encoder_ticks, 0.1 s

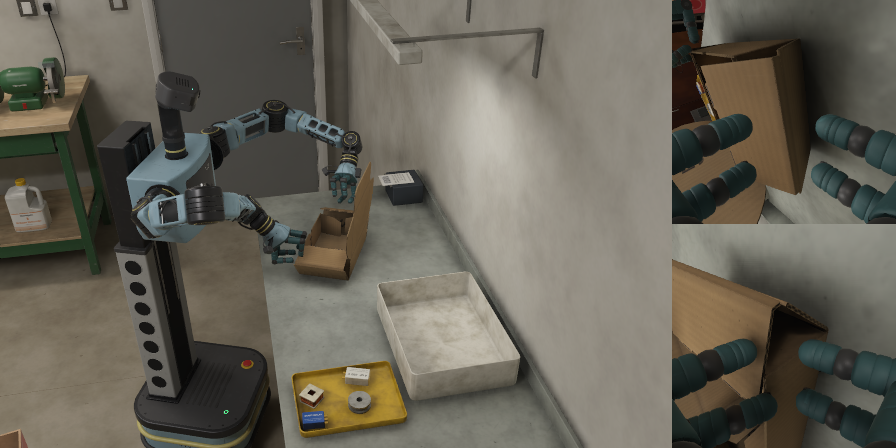R joints 125 30 -128 137 -128 62 116, 432 -71 61, 64 11 -76, -76 -2 -64, 23, tips 19 -23 110, 19 16 109, -19 15 108, -19 -12 105. L joints 97 64 -107 83 -31 70 81, 501 230 86, -2 -81 -59, 19 58 -79, 36, tips 19 26 111, 19 -26 111, -19 -26 111, -19 26 111. Torso joints 636. Base. Camera 903 -1667 1222, -18 83 -53, 98 20 -2
3466,2393,595,3612,590,2753,3368,23,19,-23,110,19,16,109,-19,15,108,-19,-12,105,3147,2781,828,2996,1697,2845,2969,36,19,26,111,19,-26,111,-19,-26,111,-19,26,111,636,0,0,2048

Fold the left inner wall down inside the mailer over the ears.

3453,2391,588,3600,589,2743,3369,8,19,-16,109,19,16,109,-19,16,108,-19,-15,108,3109,2773,818,3052,1732,2763,3057,36,19,26,111,19,-27,111,-19,-27,111,-19,26,111,636,0,0,2048
